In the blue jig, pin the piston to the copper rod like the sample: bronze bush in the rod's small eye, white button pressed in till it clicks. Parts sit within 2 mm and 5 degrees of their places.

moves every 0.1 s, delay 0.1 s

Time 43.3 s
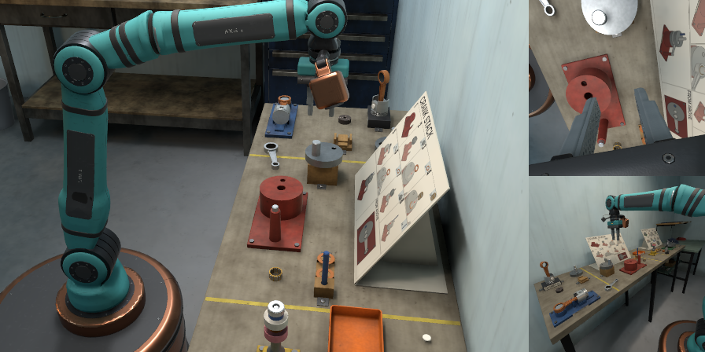C533 R535647544500600500599500486038

R521500420
R524499421
R526500421500500499500
R528500422
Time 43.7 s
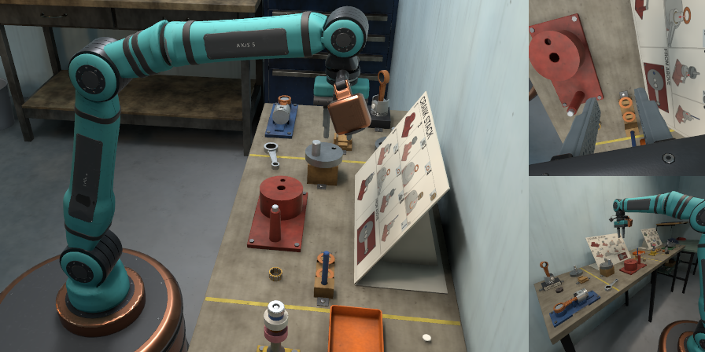C533 R542647517500600500599500486038

R529500422
R530500423499500500500
R531500424
R532500424
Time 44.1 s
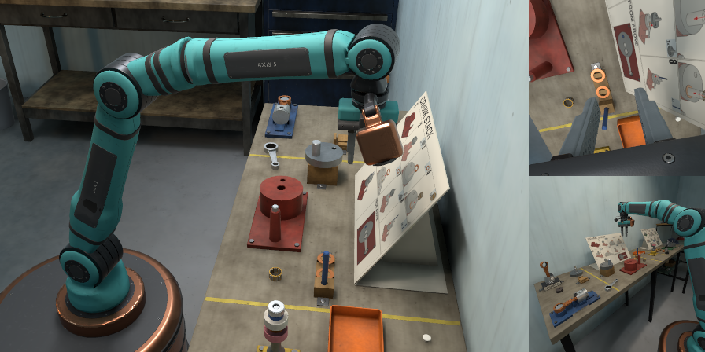C533 R551647494500600501599500486038

R532500425
R532502425
R532505425
R531513427
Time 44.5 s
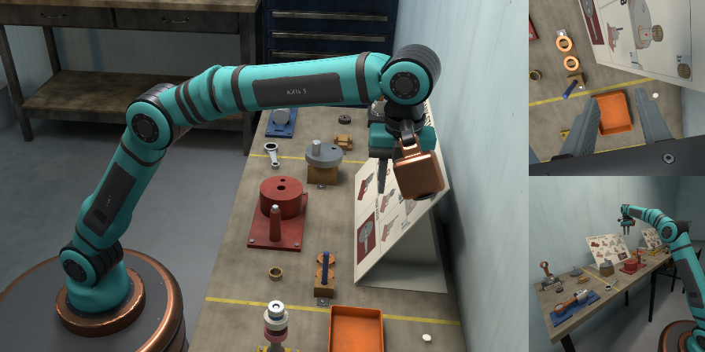C533 R563647465500600500599500486038

R529522431
R526537439
R522551448
R517564461
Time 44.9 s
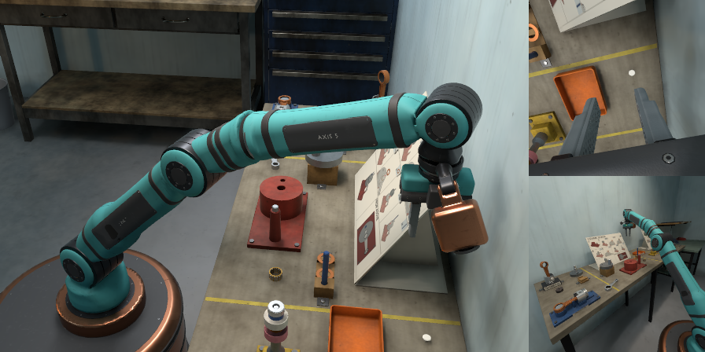C533 R573656442500600500599500486038

R511572473
R506574485
R503573494
R500562499
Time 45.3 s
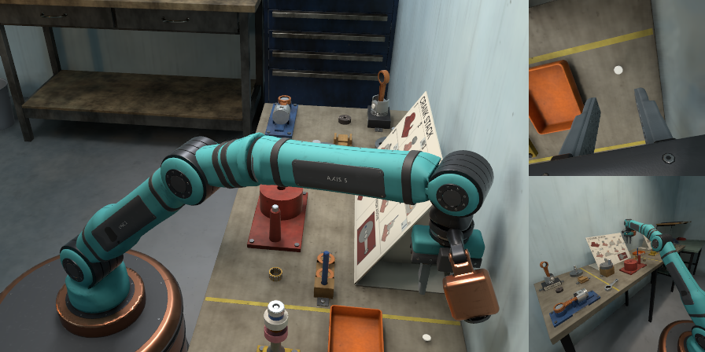C533 R577680432500600500599500486038

R499548501
R499528501
hold
R499503501
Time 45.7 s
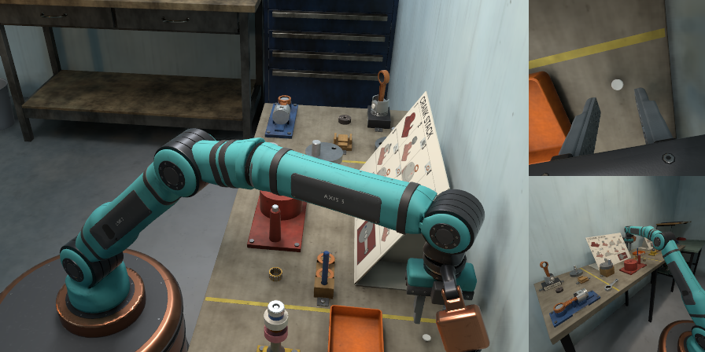C533 R578696432500600500599500486038

hold
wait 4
R499498503
hold
hold
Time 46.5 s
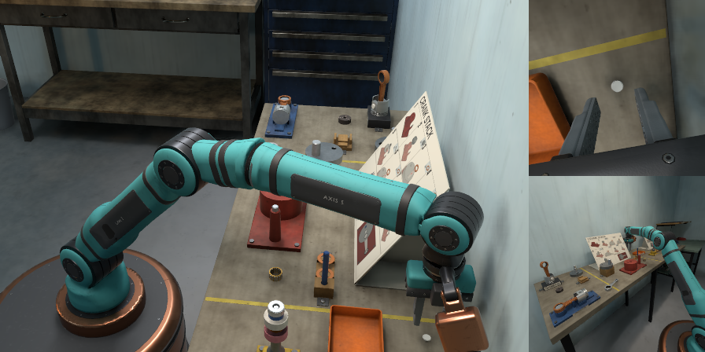C533 R577697432500600500599500486038

hold
hold
R499510500
R499521499
R499528498
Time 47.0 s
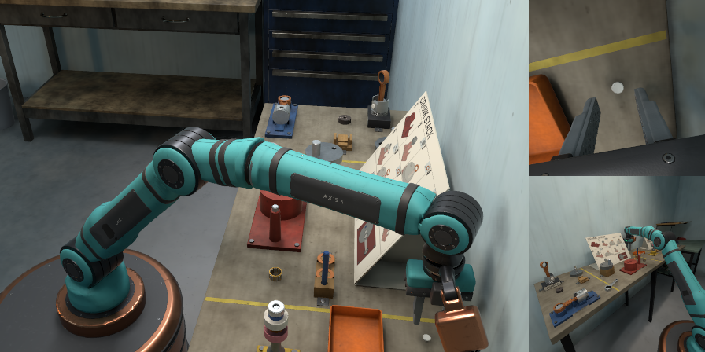C533 R578697432500600500599500486038

R499527499
R499517500
R499508501
hold
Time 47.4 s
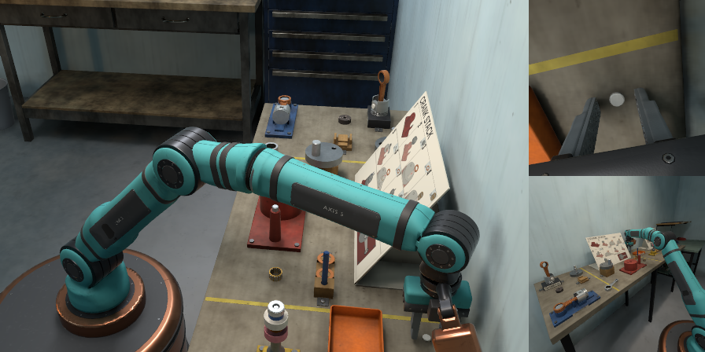C533 R578707432500600500599500486038

hold
hold
R499498501500500500469
hold
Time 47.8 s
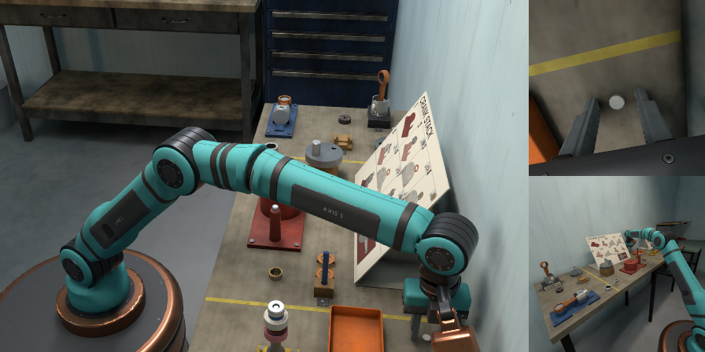C533 R578707432500600500599500486038

hold
hold
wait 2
R495485500
R489471500
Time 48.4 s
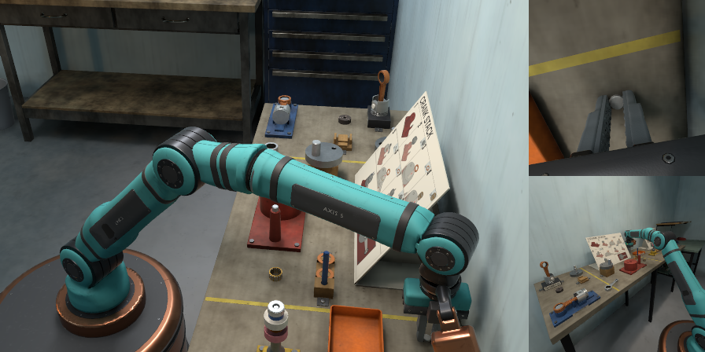C533 R578707432500600500599500486015

R474456504500499499500
R460449511501499498500
R453446525
R454448539
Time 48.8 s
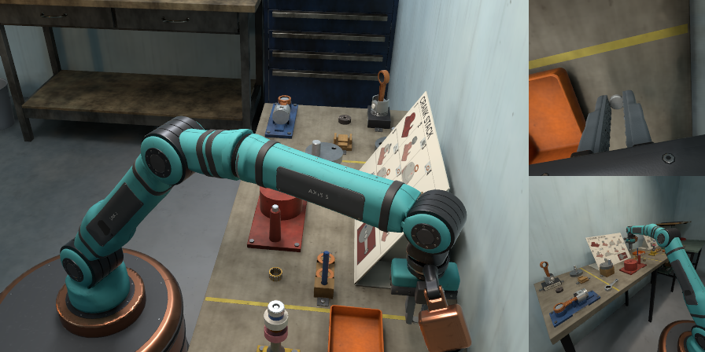C533 R569694434502600501599499487015

R461454554500501499500
R468459564
R474464570501501500500
R479468575501501501500
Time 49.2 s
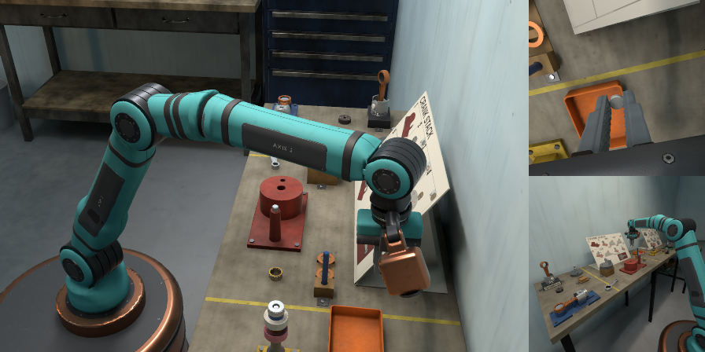C533 R556679451503600500599497486015

R482473577
R483476579500501501500
R483479580
R483483581500501500500
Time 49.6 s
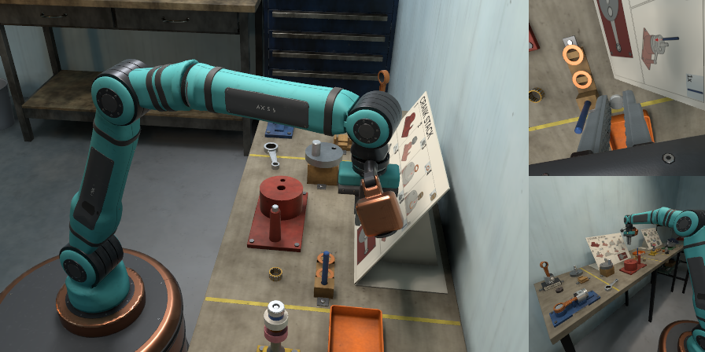C533 R550670477502600501599498485015

R483487582
R483490582
R482493582
R482496582501500501500
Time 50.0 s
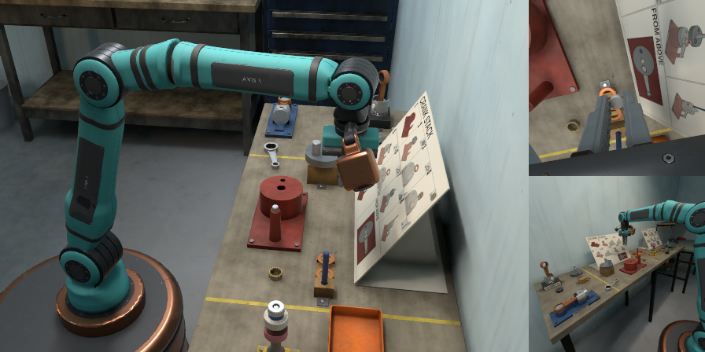C533 R545666504502600500599498484015

R482498582
R482500582
R482502582
R481504583
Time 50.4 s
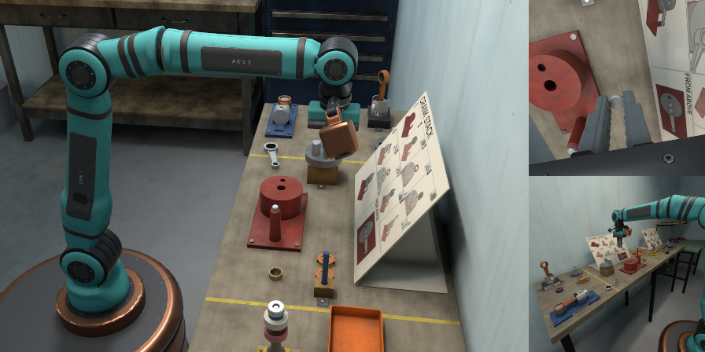C533 R539666532501600500599499484015

R481506583
R481507582
R482507582500499500500
R482507582
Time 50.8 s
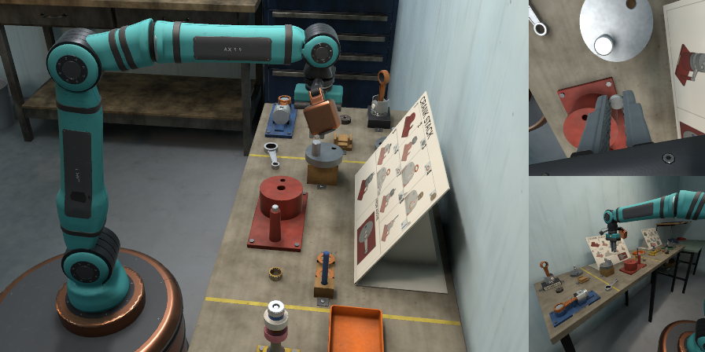C533 R533668556501600500599499484015

R482507582
R482507582
R482507581501499501500
R482507581
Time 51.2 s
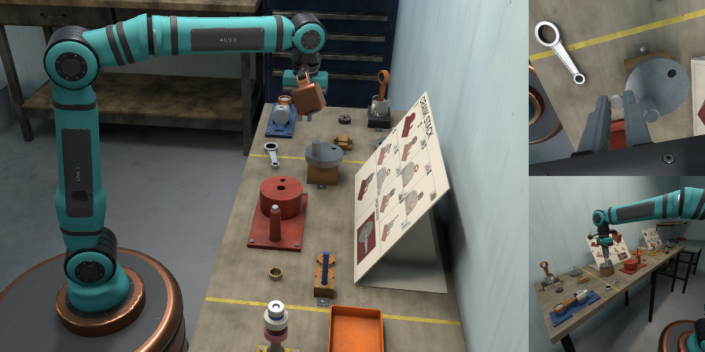C533 R527671587501600499599498485015

R481507581
R481507582
R481507582
R482508581501499500500
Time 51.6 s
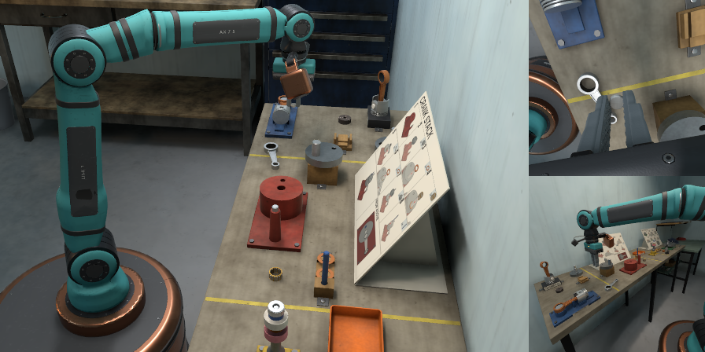C533 R521673614501600499599499486015

R483511577
R485515571
R489521552
R493526532
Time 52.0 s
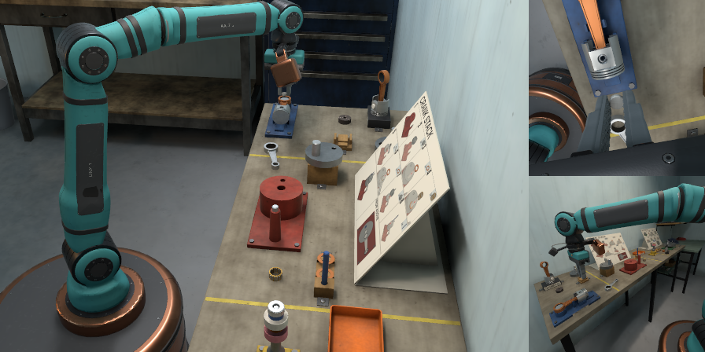C533 R515678640501600499599499486015

R497520514
hold
hold
hold
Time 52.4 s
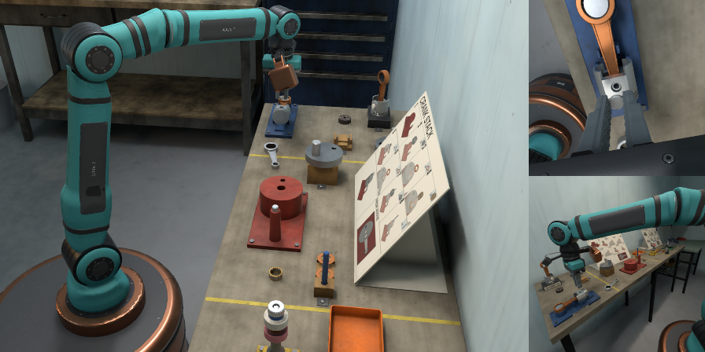C533 R514684645501600500599499486015

hold
R499499499
hold
R499500497
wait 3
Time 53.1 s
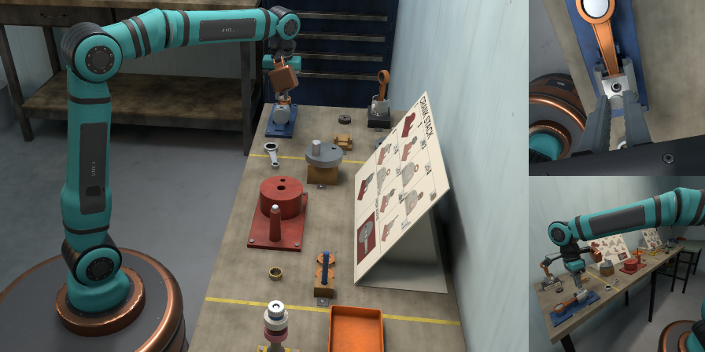C533 R514684645501600500599499486015

hold
R499505500
R500511501
R500514502
R499512501
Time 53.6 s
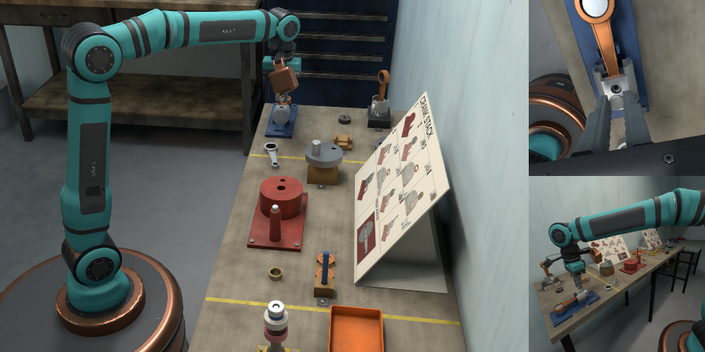C533 R514686645501600500599499486015

R499510500
R499509499
R499506499
hold
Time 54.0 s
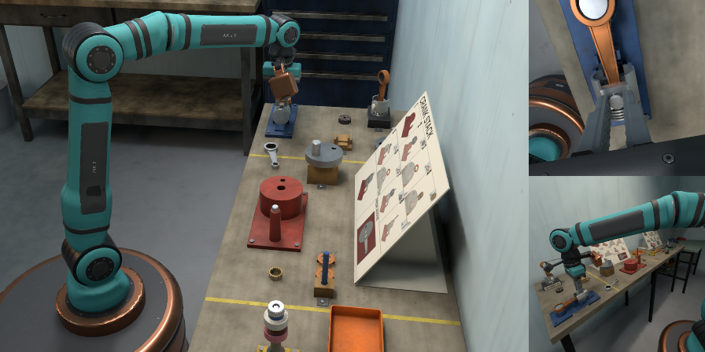C533 R514690646501600500599499486015

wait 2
R500501499
R500502499
R500504499
R499506499
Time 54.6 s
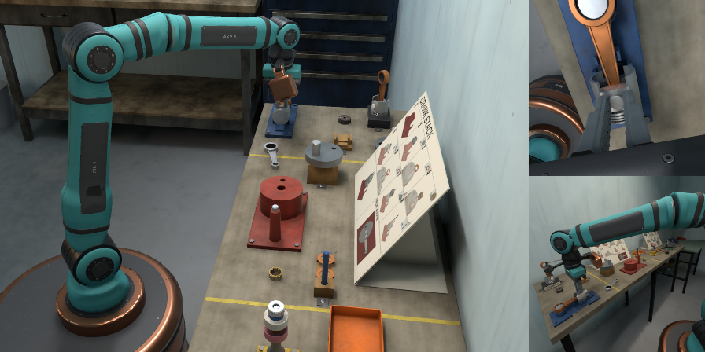C533 R514691646501600500599499486015

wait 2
R499502499
R499499499
R499497499
R499495499
hold
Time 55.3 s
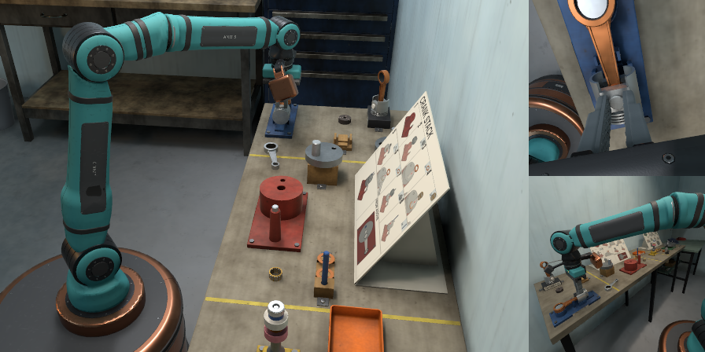C533 R514692646501600500599499486015

hold
hold
hold
R499499499
R500501499
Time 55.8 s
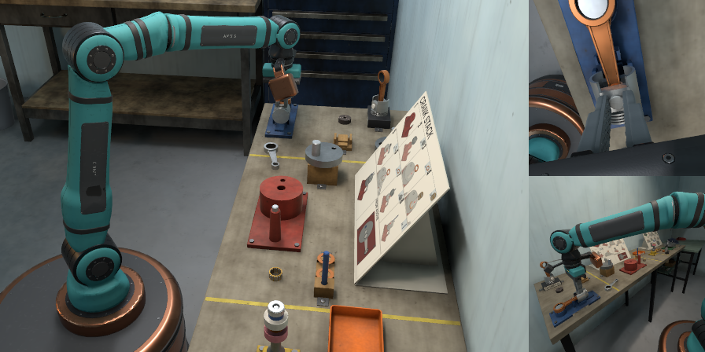C533 R514691646501600500599499486015

hold
hold
R499499499
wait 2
R499499499500500500524
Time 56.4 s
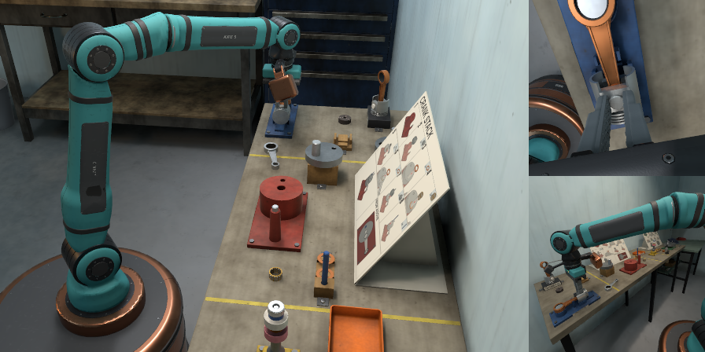C533 R514692646501600500599499486015

hold
hold
hold
R499491499
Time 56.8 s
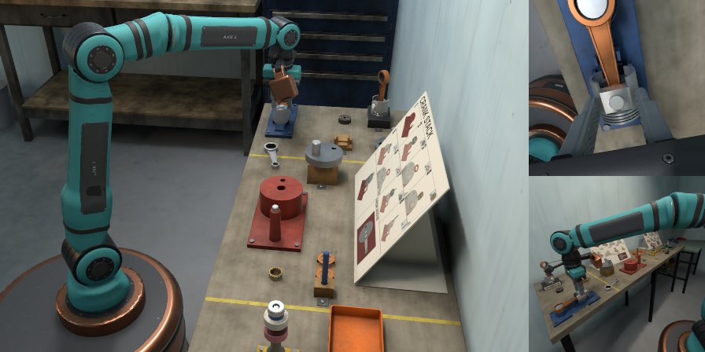C533 R514692646500600500599500486039

R499477499
R499462499
R499452499
R499451499
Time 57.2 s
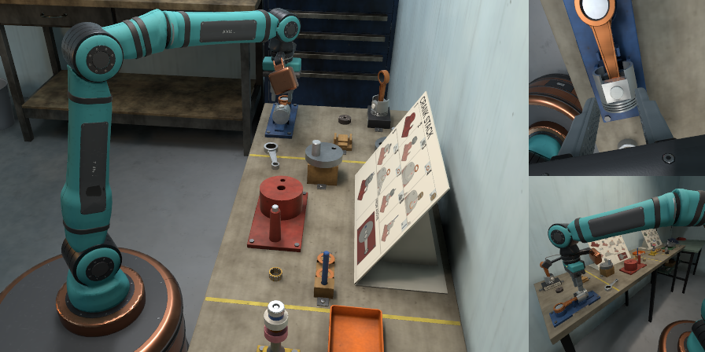C533 R514684646500600500599499486039

R499455499
R499466499
R499480499
hold
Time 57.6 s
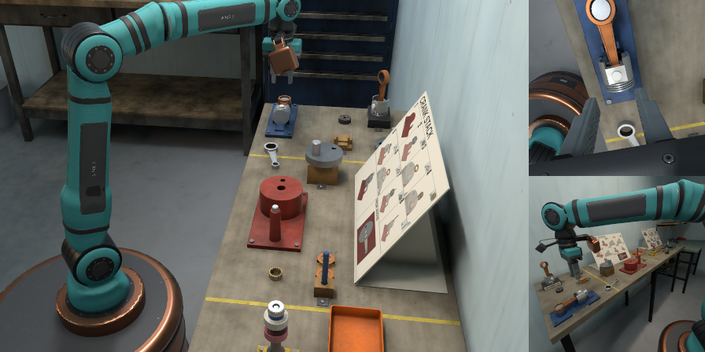C533 R514670646501600500599499486039

hold
hold
hold
hold
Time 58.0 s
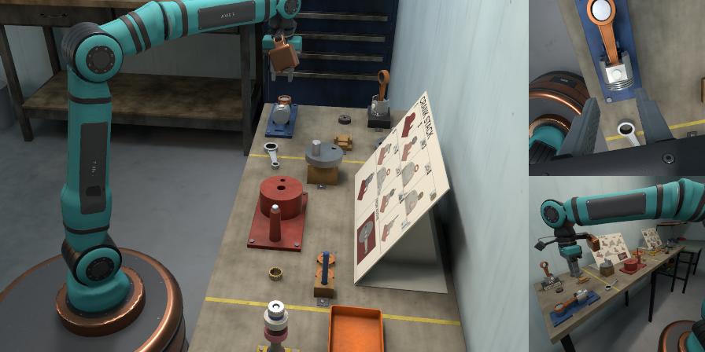C533 R514669646500600500599500486039

hold
hold
hold
hold
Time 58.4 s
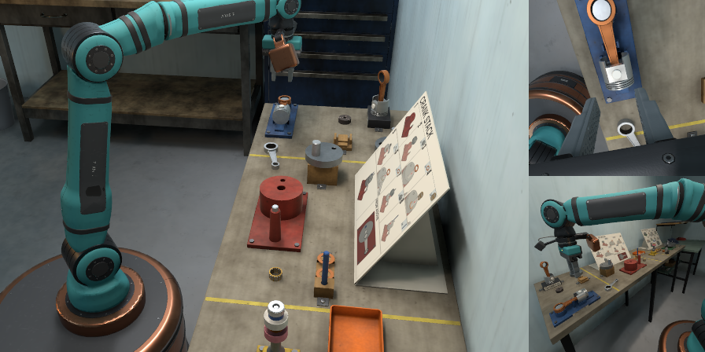C533 R514669646500600500599500486039

done
